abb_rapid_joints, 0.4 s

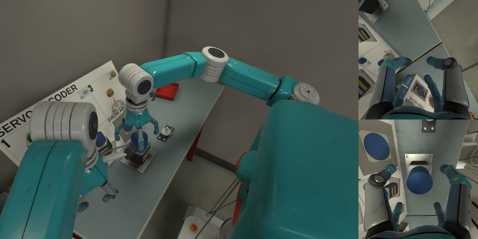R joints 102 19 -72 67 96 -94 -65, 495 20 136, -1 -1 -100, -70 72 0, 111, tips 0 -63 123, 62 0 123, 0 62 123, -62 0 123. L joints 91 68 -59 104 -75 103 -114, 449 261 209, 0 0 -100, -99 -12 0, 45, tips 0 32 123, 27 0 122, 0 -27 122, -27 0 122. Torso joints 331. Base. Camera 250 383 644, 21 -69 -69, -90 -42 14
T_ROB_R: MoveAbsJ [101.7,19.0,-71.8,67.4,96.3,-94.2,-64.7], vmax, fine, tool0;
T_ROB_R: g_MoveTo 111.4;
T_ROB_R: Set_thumb [0.0,-62.7,123.4];
T_ROB_R: Set_index [62.1,0.0,123.4];
T_ROB_R: Set_middle [0.0,62.1,123.4];
T_ROB_R: Set_ring [-62.1,0.0,123.3];
T_ROB_L: MoveAbsJ [90.7,67.6,-59.3,104.4,-75.1,103.1,-113.6], vmax, fine, tool0;
T_ROB_L: g_MoveTo 44.9;
T_ROB_L: Set_thumb [0.0,31.5,122.9];
T_ROB_L: Set_index [26.8,0.0,122.4];
T_ROB_L: Set_middle [0.0,-26.8,122.4];
T_ROB_L: Set_ring [-26.8,0.0,122.4];
Set_torso [330.6];
Set_base [0.0,0.0,0.0];

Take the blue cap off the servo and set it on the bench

T_ROB_R: MoveAbsJ [99.0,18.2,-75.3,68.4,94.9,-89.6,-64.1], vmax, fine, tool0;
T_ROB_R: g_MoveTo 112.0;
T_ROB_R: Set_thumb [0.0,-62.9,123.3];
T_ROB_R: Set_index [62.5,0.0,123.3];
T_ROB_R: Set_middle [0.0,62.5,123.3];
T_ROB_R: Set_ring [-62.5,0.0,123.3];
T_ROB_L: MoveAbsJ [91.3,67.7,-59.9,104.4,-74.7,103.0,-127.0], vmax, fine, tool0;
T_ROB_L: g_MoveTo 48.6;
T_ROB_L: Set_thumb [0.0,31.0,123.1];
T_ROB_L: Set_index [30.3,0.0,123.6];
T_ROB_L: Set_middle [0.0,-30.3,123.6];
T_ROB_L: Set_ring [-30.3,0.0,123.6];
Set_torso [329.6];
Set_base [0.1,0.0,0.0];
